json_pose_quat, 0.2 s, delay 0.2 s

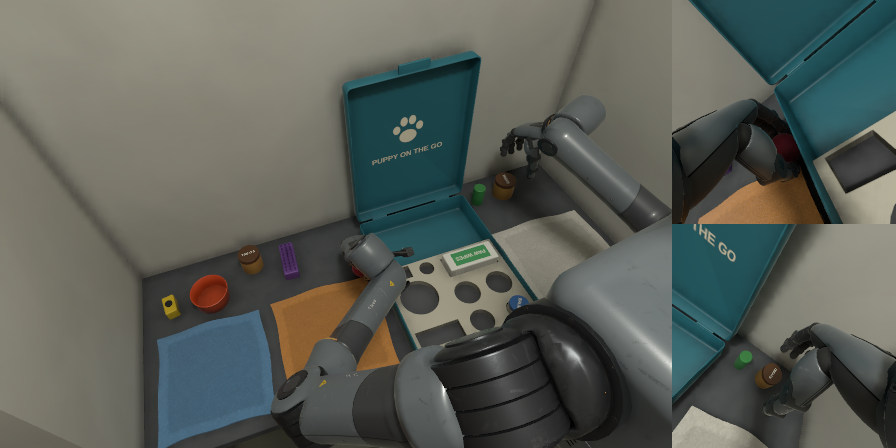R 556 -324 178, 0 1 -100, 99 -14 -1, 80, tips 17 -2 124, 28 94 125, 6 95 125, -17 95 121. L 565 119 30, 0 0 -100, -99 14 0, 41, tips 17 -17 123, 26 -75 125, 6 -76 124, -13 -41 58. Base. Camera 6 382 930, 61 -23 -76, -44 -89 -9
{"right": {"position": [0.556, -0.324, 0.178], "rotation": [0.004, -0.755, -0.655, 0.000], "gripper": 0.080, "thumb": [0.017, -0.002, 0.124], "index": [0.028, 0.094, 0.125], "middle": [0.006, 0.095, 0.125], "ring": [-0.017, 0.095, 0.121]}, "left": {"position": [0.565, 0.119, 0.030], "rotation": [0.002, -0.656, 0.755, 0.000], "gripper": 0.041, "thumb": [0.017, -0.017, 0.123], "index": [0.026, -0.075, 0.125], "middle": [0.006, -0.076, 0.124], "ring": [-0.013, -0.041, 0.058]}, "base": [0.000, 0.000, 0.000]}

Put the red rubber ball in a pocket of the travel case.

{"right": {"index": [0.028, 0.095, 0.125]}, "left": {"position": [0.565, 0.119, 0.050], "gripper": 0.027, "thumb": [0.018, -0.025, 0.122], "index": [0.026, -0.071, 0.124], "middle": [0.006, -0.072, 0.123], "ring": [-0.013, -0.043, 0.056]}}
